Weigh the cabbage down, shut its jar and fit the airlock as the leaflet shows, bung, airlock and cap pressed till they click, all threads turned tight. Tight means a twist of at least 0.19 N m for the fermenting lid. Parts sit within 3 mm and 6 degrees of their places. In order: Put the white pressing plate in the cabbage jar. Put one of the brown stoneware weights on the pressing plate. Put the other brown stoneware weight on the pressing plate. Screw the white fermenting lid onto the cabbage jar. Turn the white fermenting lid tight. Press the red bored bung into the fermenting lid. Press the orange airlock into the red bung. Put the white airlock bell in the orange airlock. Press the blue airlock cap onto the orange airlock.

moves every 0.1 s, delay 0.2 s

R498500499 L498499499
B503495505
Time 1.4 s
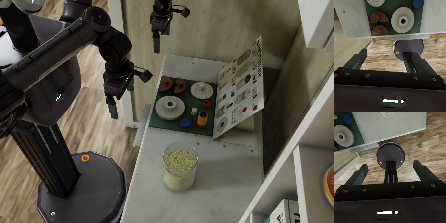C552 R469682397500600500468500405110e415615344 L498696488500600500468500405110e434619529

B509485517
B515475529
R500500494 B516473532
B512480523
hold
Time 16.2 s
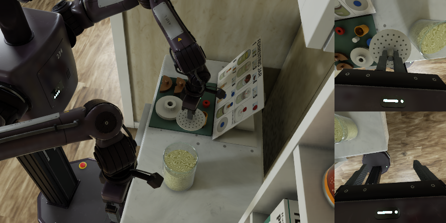C552 R476687323500600500477500403110e403611306 L526722414500600500460500408014e486632474

L491502472e499507473
L494502483
L496501490
L497500496
hold
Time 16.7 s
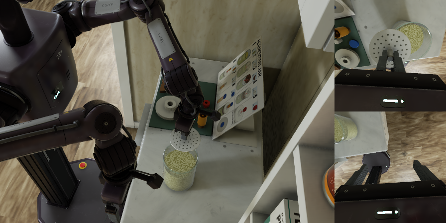C552 R476687323500600500477500403110e403611306 L520723394500600500459500409014e485634458

L499499502
hold
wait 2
L499499503
hold
L499499503
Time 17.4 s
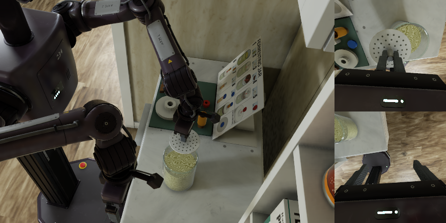C552 R476687323500600500477500403110e403611306 L520723393500600500459500409014e485634457

hold
hold
hold
L498500497
L496500491
L493500481
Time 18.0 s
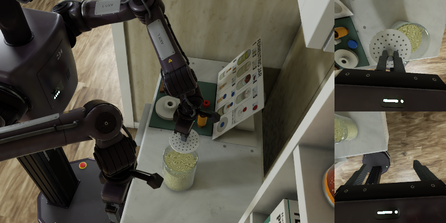C552 R476687323500600500477500403110e403611306 L520723393500600500459500409014e485634457

L492501475
L492504477
L494506483
L497509492
L499513499
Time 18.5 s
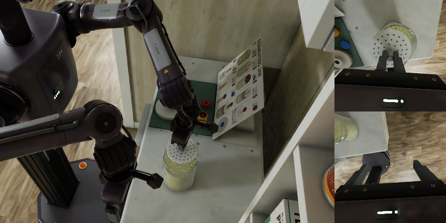C552 R476687323500600500477500403110e403611306 L517724383500600500459500409014e483637448

L499519502
L499523502
L498523501e500511493
L498521501e500510494
L499515501
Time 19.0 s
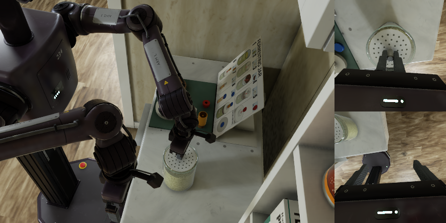C552 R476687323500600500477500403110e403611306 L517733381500600500459500409014e483642445

L499509502
hold
L499500502
hold
hold
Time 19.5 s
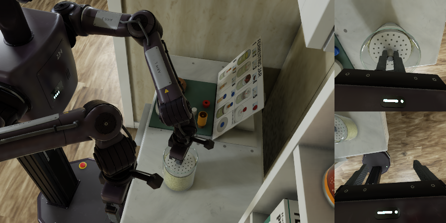C552 R476687323500600500477500403110e403611306 L516741380500600500459500409014e484646444

L499500502500500500515
hold
hold
hold
hold
L498499501
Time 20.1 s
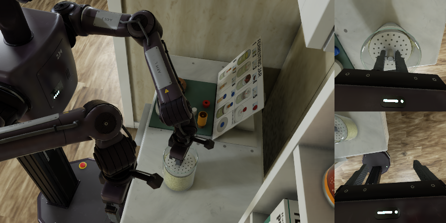C552 R476687323500600500477500403110e403611306 L517741381500600500459500409029e484646444

L498498501
L499495501
L499490502
L499482502
L499476504
L499474509
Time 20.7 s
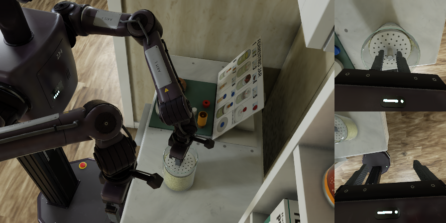C552 R476687323500600500477500403110e403611306 L516739380500600500459500409029e484645444

L499477516500500500512
L500485526
L501494536500499500500e505491531
L501499546
L501502553
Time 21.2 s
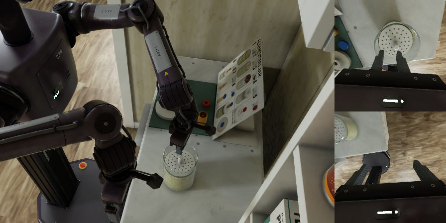C552 R476687323500600500477500403110e403611306 L517727387500600500459500409029e485638452

L501505559
L501509562500499500500e499500550
L501511562e495501548
L501513561e492503547
L501516561
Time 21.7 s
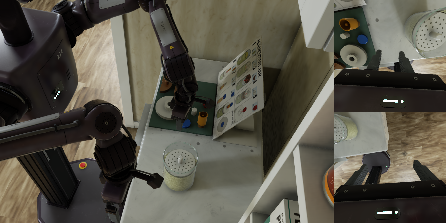C552 R476687323500600500477500403110e403611306 L518730419500600500461500408041e486635485

L501517560
L501519560500499500500
L501520559
L501521559e484518534
L501521558501499500500e483522532
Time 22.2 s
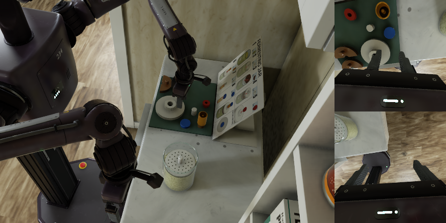C552 R476687323500600500477500403110e403611306 L520739449500600499461500408041e480639505

L501520558e481521530
L501519556e480519527
L501518551e484517519
Re502497503 L501516545
L501512536500499500500
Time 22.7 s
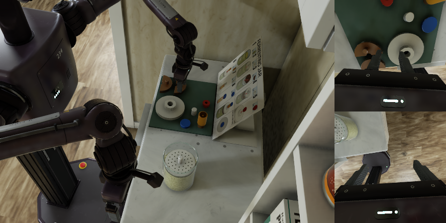C552 R476687324500600500477500403110e403611306 L521750481500600500462500407041e469650524

L500508527e493508507
L499505517e496509504
L499503510e499506501
L500501504
hold
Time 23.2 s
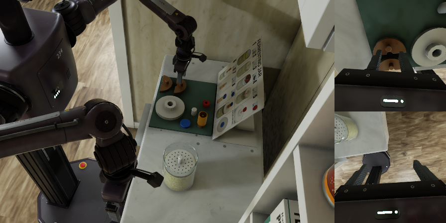C552 R476687324500600500477500403110e403610307 L522757499499600500463499407041e463655530

L499498499
hold
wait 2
L499499499
L499499497
hold
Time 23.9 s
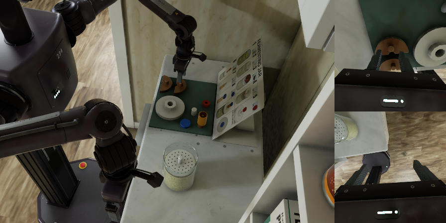C552 R476687324500600500477500403110e403610307 L522758500500600500463500407041e462656531

hold
hold
L499503500
L499509500
L499517500
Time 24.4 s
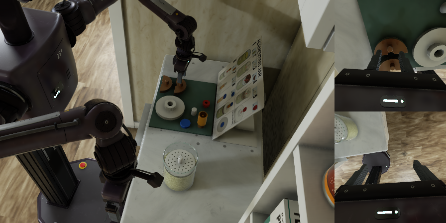C552 R476687324500600500477500403110e403610307 L522758500500600500463500407041e463656530

L499523500
L499519500
L499512500500500499460
L499505500500500499460
L498501499500500500460
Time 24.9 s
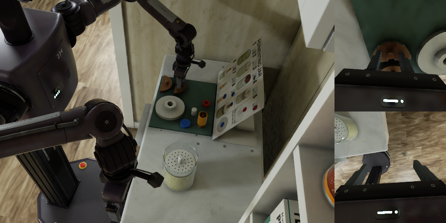C552 R476687324500600500477500403110e403610307 L522767500500600500463500407041e465659528

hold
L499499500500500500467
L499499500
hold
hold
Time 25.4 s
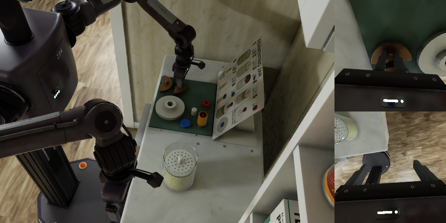C552 R476687324500600500477500403110e403610307 L522768500500600500463500407017e465659528

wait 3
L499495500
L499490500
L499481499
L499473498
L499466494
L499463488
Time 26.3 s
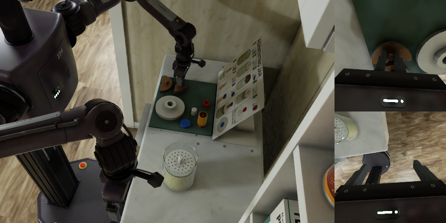C552 R476687324500600500477500403110e403610307 L522763500500600500463500407018e463657530

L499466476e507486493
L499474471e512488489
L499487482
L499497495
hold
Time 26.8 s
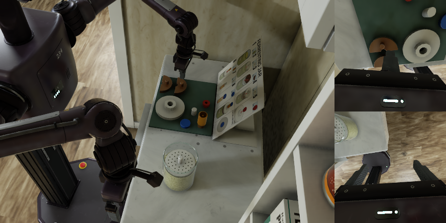C552 R476687324500600500477500403110e403610307 L522747491500600500463500407000e464652529

hold
L498502502500500500540
L499505505500501500540
L499511510500502500540
L500516514500503499540
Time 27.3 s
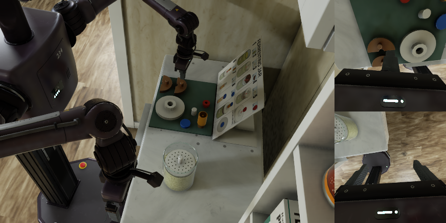C552 R476687324500600500477500403110e403610307 L522747490500600500463500407000e464652529

L500518516500504499540
L499517516500504500537
L499512512
L499507506500501500500
L499502502
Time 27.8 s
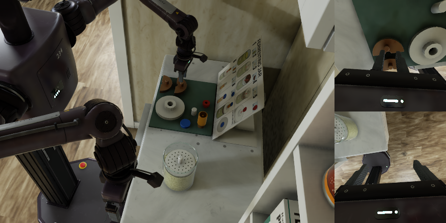C552 R476687324500600500477500403110e403610307 L522756497500600500458500409033e463655530

hold
hold
hold
L499504500500498500500
L499510500500497500500
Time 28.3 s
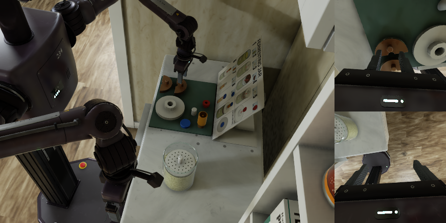C552 R476687324500600500477500403110e403610307 L523758499500600500457500410041e463656530

L499517500500497499500
L499522500500497499500
L499519500500498500500
L499512500500499500460
L499505499500500500460
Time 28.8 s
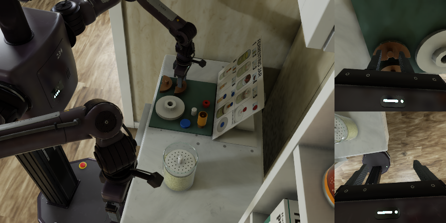C552 R476687324500600500477500403110e403610307 L523766499500600500461500408041e465658529

L498501499500500500460
hold
L499499500500500500462
hold
hold
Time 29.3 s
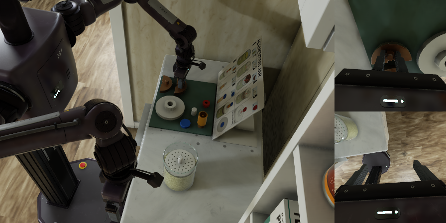C552 R476687324500600500477500403110e403610307 L523769499500600500462500408017e466660528

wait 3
L499494500
L498489499e501494501
L499479497e499491501
L499470495e497489503
L499461489
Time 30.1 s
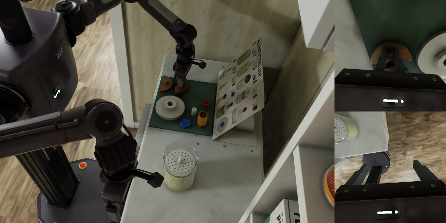C552 R476687324500600500477500403110e403610307 L523767499500600500462500408017e465659528

L499456481
L499455467
L499458455
L500465446e521482478
L500472440500500500500e525478470
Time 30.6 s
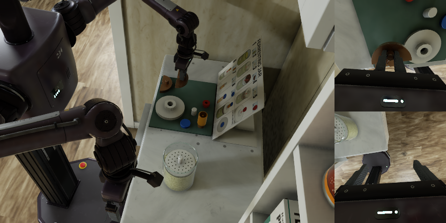C552 R476687324500600500477500403110e403610307 L523746490500600500462500408017e464652529

L499476438e527476462
L499479438e526477457
L499481437e524482455
L500483436e521482451
L500485437e519486447
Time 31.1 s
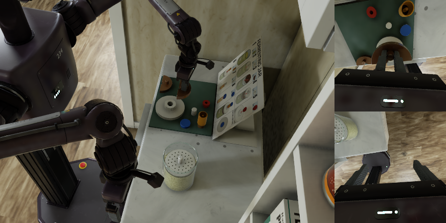C552 R476687323500600500477500403110e403610307 L523731458500600500462500408017e476641512

L500488437500499500500e516492446
L499491436e513498444
L500493435e510502440
L500496436e505504439
L499498437e498501438
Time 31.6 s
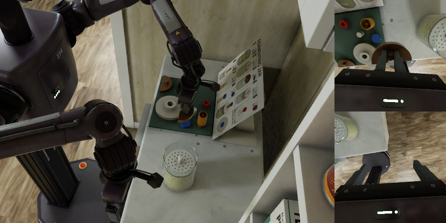C552 R476687323500600500477500403110e403610307 L523724423500600500463500407017e486635484

L499499443e492500438
L499498450e489504444
L499498460
L499499470
L500499481
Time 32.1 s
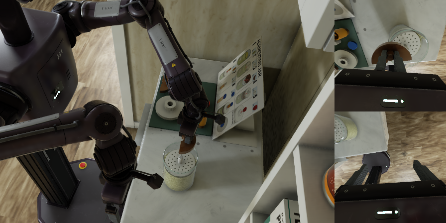C552 R476687323500600500477500403110e403610307 L523724389499600500463500407017e484636451

L499499489
hold
L498498501
hold
hold
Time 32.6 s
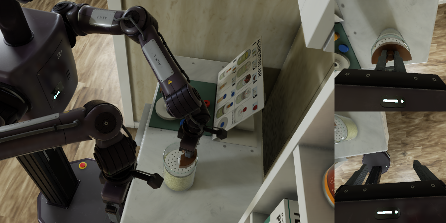C552 R476687323500600500477500403110e403610307 L523724378500600500463500407017e480639439

hold
hold
L499499503
L498500505
L498500505
hold
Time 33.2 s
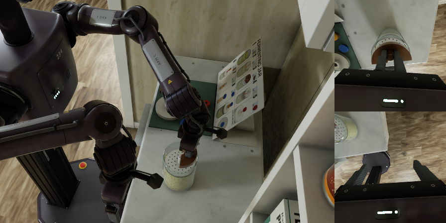C552 R476687323500600500477500403110e403610307 L523724379500600500463500407017e480639439

hold
hold
L498502502
L498506502
L499512502
L499517502
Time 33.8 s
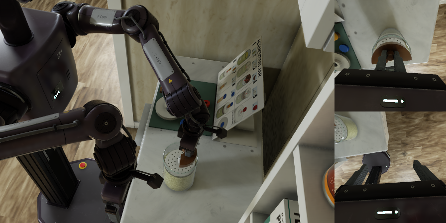C552 R476687323500600500477500403110e403610307 L523725379500600500463500407017e480640440

L498520502
L498520502
L498517502
L498514502
L499510501
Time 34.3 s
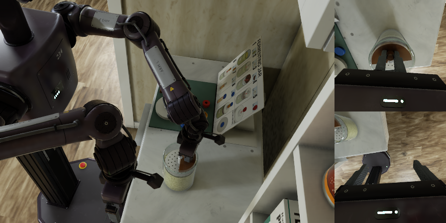C552 R476687323500600500477500403110e403610307 L523734379500600500463500407017e482645439

L499506501
hold
hold
L498500503500500500515
hold
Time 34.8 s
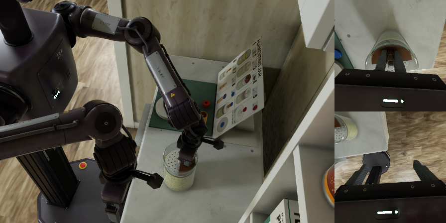C552 R476687323500600500477500403110e403610307 L523739379500600500463500407017e482648439

hold
hold
L499498502
L498495502
L498490502
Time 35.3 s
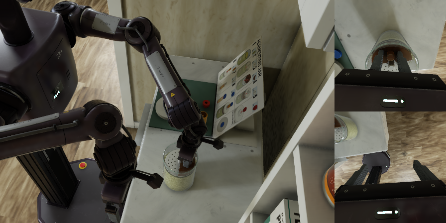C552 R476687323500600500477500403110e403610307 L523740379500600500463500407032e482648439

L499481502e497488499
L498474504
L497473510
L496478518500500500510
L495487530
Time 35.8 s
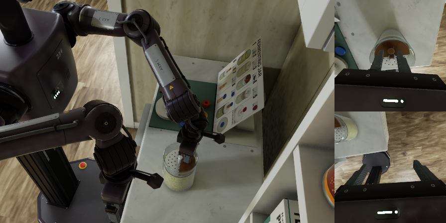C552 R476687323500600500477500403110e403610307 L523731380500600500462500407032e481643440

L493495539
L492500549
L490503556e506494554
L489506561e501494556
L488508563500500500500e497498556
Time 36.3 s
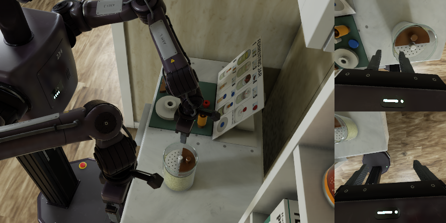C552 R476687323500600500477500403110e403610307 L520727400500600500463500407042e486636460

L488511563e494503555
L489514562e490504552
L490517562
L490518561
L489519561
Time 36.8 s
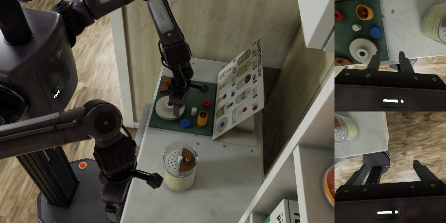C552 R476687323500600500477500403110e403610307 L515733434500600500463500407042e484635493

L489521560
L489521559e475520542
L490521559e472522540
L490521560e468525538
L490520558
